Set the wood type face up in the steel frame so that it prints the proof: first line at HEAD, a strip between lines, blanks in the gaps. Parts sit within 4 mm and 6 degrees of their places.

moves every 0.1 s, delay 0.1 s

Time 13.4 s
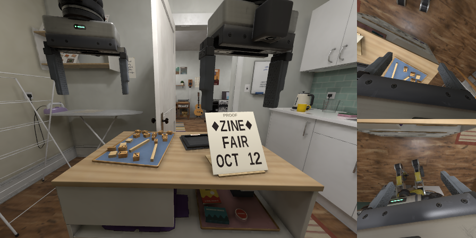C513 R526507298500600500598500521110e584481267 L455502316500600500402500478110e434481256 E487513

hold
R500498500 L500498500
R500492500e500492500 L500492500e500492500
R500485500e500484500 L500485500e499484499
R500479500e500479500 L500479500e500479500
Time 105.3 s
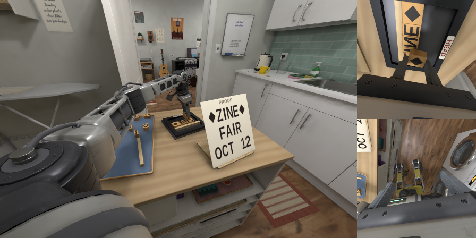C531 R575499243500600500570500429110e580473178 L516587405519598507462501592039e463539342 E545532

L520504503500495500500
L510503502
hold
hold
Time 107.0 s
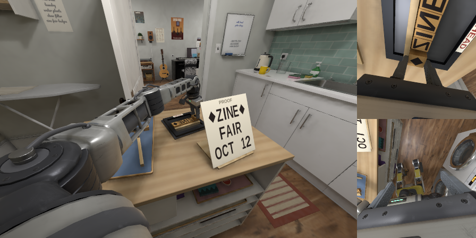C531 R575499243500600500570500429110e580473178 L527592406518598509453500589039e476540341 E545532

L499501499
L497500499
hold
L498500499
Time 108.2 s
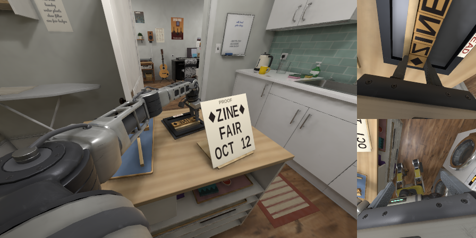C531 R575499243500600500570500429110e580473178 L526596405518598509454500589039e475542341 E545532

hold
L500501500500500500510
L500501500500500500506
hold
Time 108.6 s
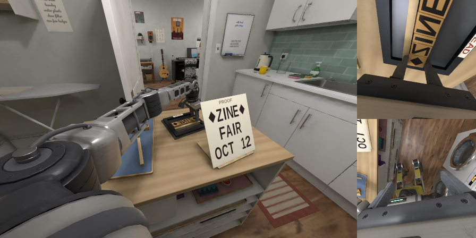C531 R575499243500600500570500429110e580473178 L526596405518598510453500589049e474542341 E545532

hold
hold
hold
L500497500
L500494500
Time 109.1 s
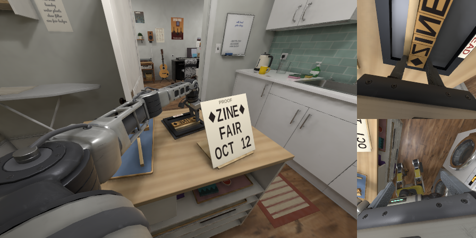C531 R575499243500600500570500429110e580473178 L526596405518598510453500589045e474542341 E545532

L500491500500501500500
L499490499500503500500
L498490496499511502500
L496491492498521504500
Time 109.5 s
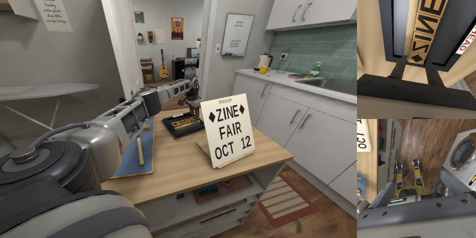C531 R575499243500600500570500429110e580473178 L526592405518598509457500590045e474541341 E545532

L494494486498532507500
L491497483499540509500
L490500482501544510500
L490501482502546510500
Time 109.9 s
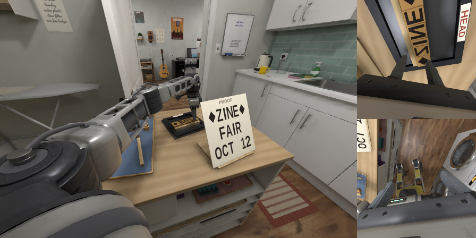C531 R575499243500600500570500429110e580473178 L523590399509600500507500600045e475539341 E545532

L490503481503546510500
L490505481505545510500
L490505483506542508500
L492505485505537506500
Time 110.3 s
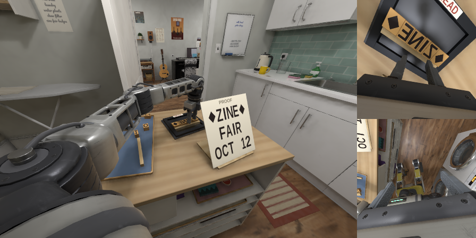C531 R575499243500600500570500429110e580473178 L519592391495600505568499573045e467540342 E545532

L495504489504526504500
L498503494502514502500
L499501497501505500500
L499500499500501500500
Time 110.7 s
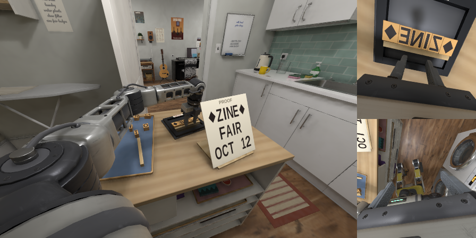C531 R575499243500600500570500429110e580473178 L517593387493599512589500546045e459540342 E545532

L500500500
hold
hold
hold
L500506501
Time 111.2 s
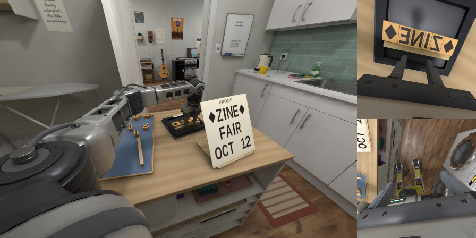C531 R575499243500600500570500429110e580473178 L516593387493599512589500546045e459540342 E545532

L500513501
L499515501
L499513501
L500508501
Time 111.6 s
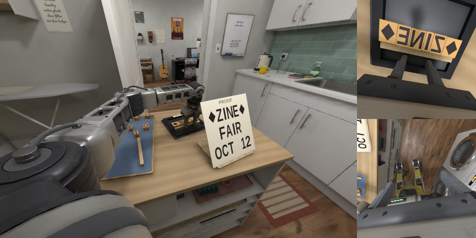C531 R575499243500600500570500429110e580473178 L516597387493599512589500546045e459542342 E545532

L500505501
L499502501
L498500502
L496500506
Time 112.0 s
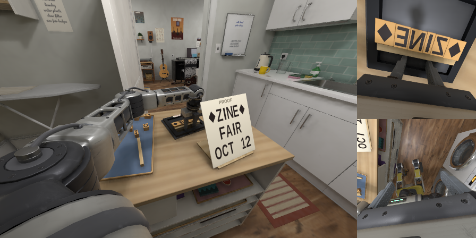C531 R575499243500600500570500429110e580473178 L516600387493599512589500546045e459543342 E545532

L495500510
L494500512
L493499513
L493500514
